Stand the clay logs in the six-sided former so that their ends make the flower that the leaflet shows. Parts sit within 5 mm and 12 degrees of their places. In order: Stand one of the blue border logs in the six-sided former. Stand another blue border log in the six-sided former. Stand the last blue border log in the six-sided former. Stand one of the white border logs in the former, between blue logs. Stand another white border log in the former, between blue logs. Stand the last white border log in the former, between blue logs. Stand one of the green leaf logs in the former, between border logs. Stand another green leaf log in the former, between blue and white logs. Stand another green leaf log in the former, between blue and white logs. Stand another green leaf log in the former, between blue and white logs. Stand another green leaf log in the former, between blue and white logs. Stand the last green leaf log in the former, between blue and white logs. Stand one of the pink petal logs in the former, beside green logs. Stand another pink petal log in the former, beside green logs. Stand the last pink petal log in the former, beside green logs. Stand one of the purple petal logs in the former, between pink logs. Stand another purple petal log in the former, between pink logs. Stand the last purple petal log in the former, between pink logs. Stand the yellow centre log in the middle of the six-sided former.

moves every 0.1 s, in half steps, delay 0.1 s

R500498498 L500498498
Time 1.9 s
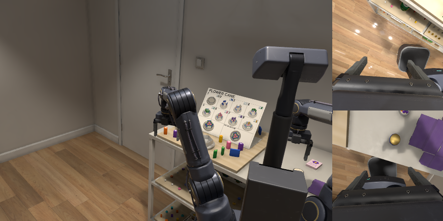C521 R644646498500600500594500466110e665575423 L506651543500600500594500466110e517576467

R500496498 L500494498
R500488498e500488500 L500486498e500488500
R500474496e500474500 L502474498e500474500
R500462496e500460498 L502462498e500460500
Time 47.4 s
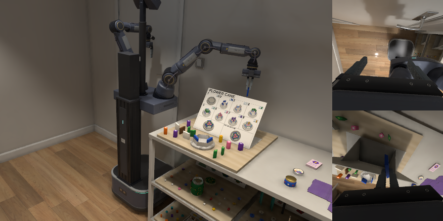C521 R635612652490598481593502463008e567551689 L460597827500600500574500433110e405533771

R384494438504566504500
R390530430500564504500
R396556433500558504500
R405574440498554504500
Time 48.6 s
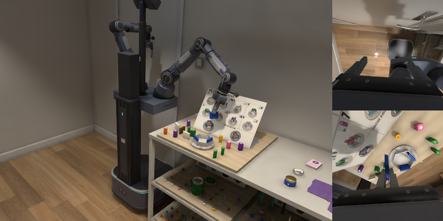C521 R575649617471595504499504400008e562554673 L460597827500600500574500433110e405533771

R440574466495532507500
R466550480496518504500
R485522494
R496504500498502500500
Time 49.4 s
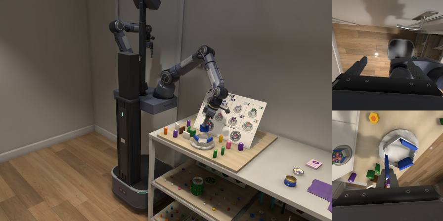C521 R564663611468594507479500402008e566561667 L460597827500600500574500433110e405533771

R500544498
R500542500498500502500
R498538504
R499534508
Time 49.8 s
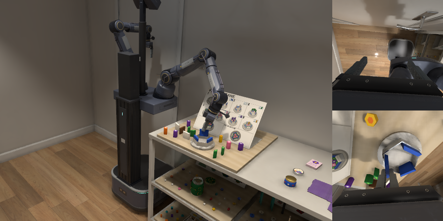C521 R564672611467594507479500402008e568566665 L460597827500600500574500433110e405533771

R499520506
R498506502500500498500
hold
hold
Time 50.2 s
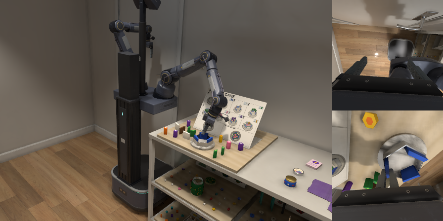C521 R564676611467594507479500402008e569569664 L460597827500600500574500433110e405533771

hold
hold
R500500502500500500512
hold
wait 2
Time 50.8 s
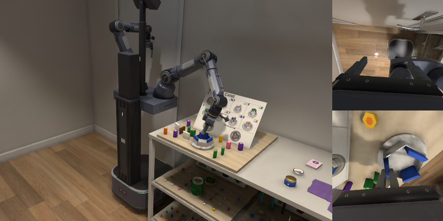C521 R564676612467594507479500402016e569569664 L460597827500600500574500433110e405533771

R496480504500498500500
R495448513502492498500
R494428541507476493500
R489430580513454489500
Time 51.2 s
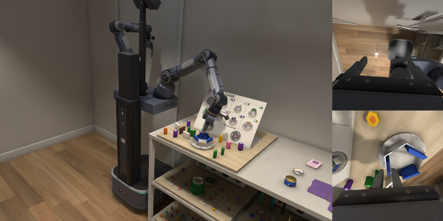C521 R564670613468594506483501401020e566561668 L460597827500600501574500433110e405533771

R486440608515436488500
R485440620517428486500
R485444618515428488500
R485442620515428488500
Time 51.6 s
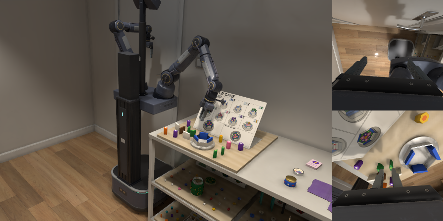C521 R562657635475597503528511405020e550541682 L460597827500600501574500433110e405533771

R485444620513426489500
R487446620513426489500
R491448620511428489500
R493448619509426491500
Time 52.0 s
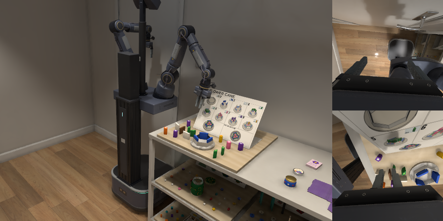C521 R559646661483598500574513434020e524529692 L460597827500600501574500433110e405533771

R495450619507426493500
R497450621505424493500
R500452625503424492500e411506494
R500454625503422492500
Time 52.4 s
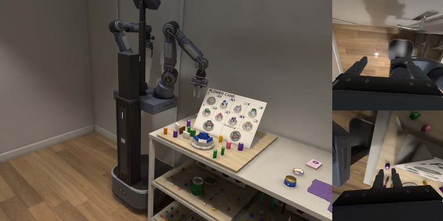C521 R558637682489599496597510476020e506528693 L460597827500600500574500433110e405533771

R500458627501422492500
R504462626501420492500
R506466630497418490500
R508470628495420489500
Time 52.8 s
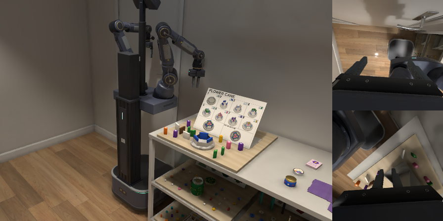C521 R559627711500600492592503539020e499531686 L460597827500600500574500433110e405533771

R507474620495426491500
R505478600495440492500
R504484570496458496500
R502492532
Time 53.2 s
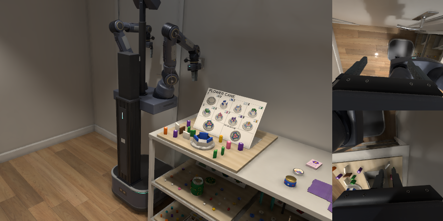C521 R560623732511599489566501575020e510530683 L460597827500600500574500433110e405533771

R501498508502496500500
hold
hold
B496501496
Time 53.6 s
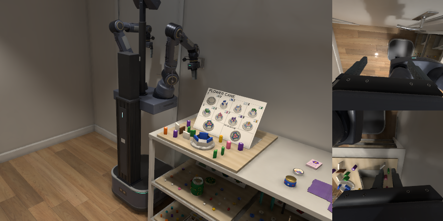C521 R560622736513599489559501581020e513530684 L460597827500600500574500433110e405533771

B485504483
B470509465
B457514451
B450517443
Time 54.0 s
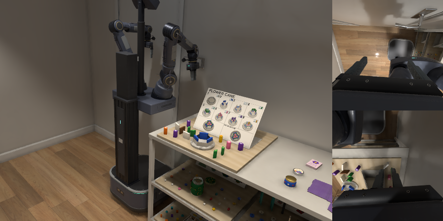C521 R553622725512599489565501576020e498530674 L460597823500600500569500428110e399533770

B449517442
B455515448
B467510462
B483505480
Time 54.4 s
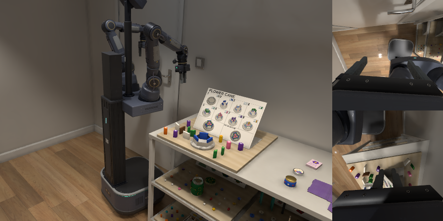C521 R534622704511599487575501567020e477530662 L454597813500600500558500419110e390533770

B490499487
B483492477
B469486459
B458483445
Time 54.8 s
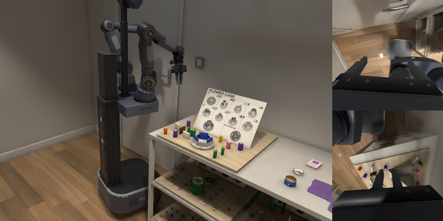C521 R528622695509599486579501562020e468530656 L456597810500600500553500415110e388533769

B453482439
B453482439
B460484447
B472488462
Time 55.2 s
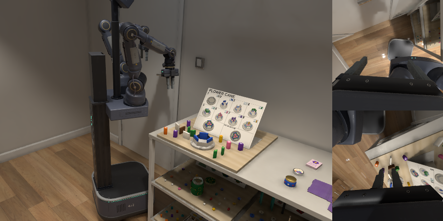C521 R507622659507599485589501546020e440530631 L458597785500600500536500407110e384533758

B486494480
hold
hold
hold
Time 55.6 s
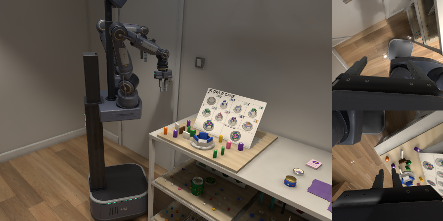C521 R501622651506599485591501541020e435530628 L458597779500600500531500405110e383533757

hold
hold
hold
hold
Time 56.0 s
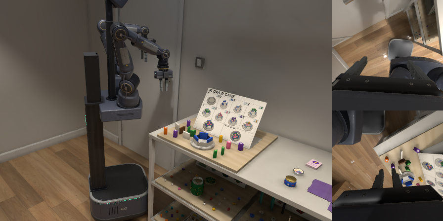C521 R501622651506599485591501541020e435530628 L458597779500600500532500405110e383533757

R516530498502500502505
R532564498506500501500
R548592497508500503500
R554602496510502503500
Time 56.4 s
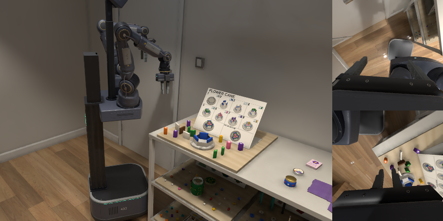C521 R506631650505599487591501541025e449530625 L458597779500600500532500405110e383533757

R556610496511502505500
R556612496510500503500
R558612498510500503500
R556608498510500503500
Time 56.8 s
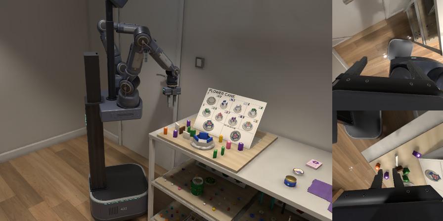C521 R516651650502600494591501541025e471537620 L458597779500600500532500405110e383533757

R544594497508502501500
R530572497
R514542498502500498500
hold
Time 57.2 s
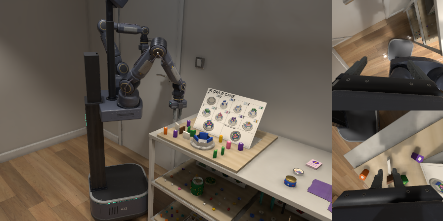C521 R526671649499600500592501540025e492549616 L459597779500600500532500405110e383533757

hold
R498496500500500500500
R498498500
hold
